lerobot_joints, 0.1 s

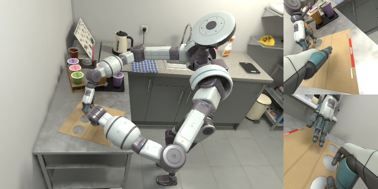R joints 89 19 -84 72 95 -49 -33, 784 124 930, 1 5 -100, 23 97 6, 23, tips 24 28 133, 25 88 135, 8 54 93. L joints 66 58 -51 97 86 -75 -42, 663 336 950, -6 20 -98, -32 93 21, 32, tips 72 -128 92, 37 -174 124, 6 -187 129. Torso joints 522. Base. Camera 502 1147 1978, -6 -77 -63, -99 -4 14
{"right_j1.pos": 89.0, "right_j2.pos": 19.1, "right_j3.pos": -84.3, "right_j4.pos": 71.9, "right_j5.pos": 94.8, "right_j6.pos": -49.0, "right_j7.pos": -32.7, "right_grip.pos": 19, "right_thumb_x.pos": 24.0, "right_thumb_y.pos": 27.8, "right_thumb_z.pos": 133.0, "right_index_x.pos": 25.1, "right_index_y.pos": 88.3, "right_index_z.pos": 134.9, "right_middle_x.pos": 8.4, "right_middle_y.pos": 54.3, "right_middle_z.pos": 93.4, "left_j1.pos": 65.6, "left_j2.pos": 58.0, "left_j3.pos": -51.0, "left_j4.pos": 96.7, "left_j5.pos": 86.4, "left_j6.pos": -75.4, "left_j7.pos": -42.1, "left_grip.pos": 27, "left_thumb_x.pos": 71.9, "left_thumb_y.pos": -127.7, "left_thumb_z.pos": 92.1, "left_index_x.pos": 37.4, "left_index_y.pos": -173.7, "left_index_z.pos": 124.2, "left_middle_x.pos": 6.0, "left_middle_y.pos": -187.3, "left_middle_z.pos": 129.1, "t1.pos": 522.0, "forward.pos": 0.0, "left.pos": 0.0, "turn_left.pos": 0.0}

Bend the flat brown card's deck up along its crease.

{"right_j1.pos": 88.6, "right_j2.pos": 18.7, "right_j3.pos": -84.3, "right_j4.pos": 71.2, "right_j5.pos": 94.7, "right_j6.pos": -48.6, "right_j7.pos": -33.2, "right_grip.pos": 20, "right_thumb_x.pos": 24.2, "right_thumb_y.pos": 27.3, "right_thumb_z.pos": 133.0, "right_index_x.pos": 24.9, "right_index_y.pos": 88.0, "right_index_z.pos": 135.0, "right_middle_x.pos": 8.4, "right_middle_y.pos": 53.5, "right_middle_z.pos": 93.0, "left_j1.pos": 65.6, "left_j2.pos": 58.2, "left_j3.pos": -52.3, "left_j4.pos": 96.7, "left_j5.pos": 86.0, "left_j6.pos": -74.4, "left_j7.pos": -42.1, "left_grip.pos": 27, "left_thumb_x.pos": 72.4, "left_thumb_y.pos": -127.8, "left_thumb_z.pos": 91.6, "left_index_x.pos": 37.8, "left_index_y.pos": -176.8, "left_index_z.pos": 119.3, "left_middle_x.pos": 6.0, "left_middle_y.pos": -190.5, "left_middle_z.pos": 125.2, "t1.pos": 521.5, "forward.pos": 0.0, "left.pos": 0.1, "turn_left.pos": 0.0}
